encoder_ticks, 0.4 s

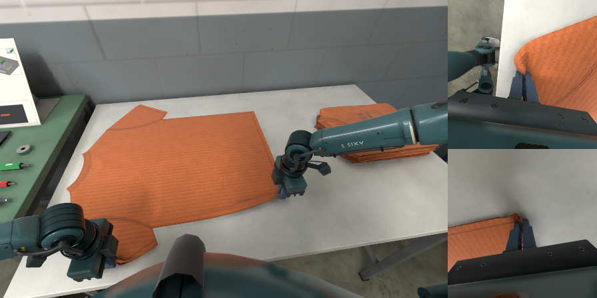R joints 88 45 -125 99 -98 54 -33, 429 -243 814, 0 1 -100, -100 0 0, 4. L joints 58 62 -97 123 -124 70 -22, 307 239 814, 1 -1 -100, 100 -1 1, 4. Torso joints 446. Base. Head -9 46. Camera 108 -12 1375, 69 -10 -72, -15 -99 0
3048,2557,623,3169,934,2657,1670,4,2709,2753,947,3452,643,2844,1797,4,446,0,0,2048,1950,2570

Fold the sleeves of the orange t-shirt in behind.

3045,2558,622,3167,932,2654,1668,3,2708,2751,946,3447,650,2845,1792,2,446,0,0,2048,1951,2571
